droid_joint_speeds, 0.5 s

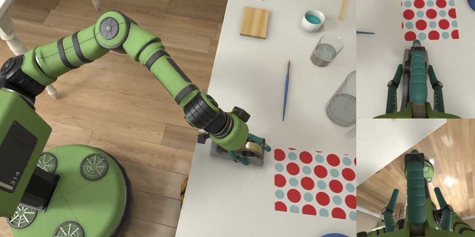R joints 137 24 -125 54 -49 106 -158, 525 -236 1000, 0 0 -100, 0 -100 0, 102. L joints 118 26 -123 73 -93 50 -97, 716 179 847, 67 1 -74, 39 -86 34, 68. Torso joints 474. Camera 587 -122 1604, -11 41 -90, 97 23 -1

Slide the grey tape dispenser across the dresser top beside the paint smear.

[0.00, 0.00, 0.00, 0.00, 0.00, 0.00, 0.00, 0.00, -0.01, 0.08, 0.01, 0.00, 0.01, -0.01, -0.08, 0.41, 0.000]
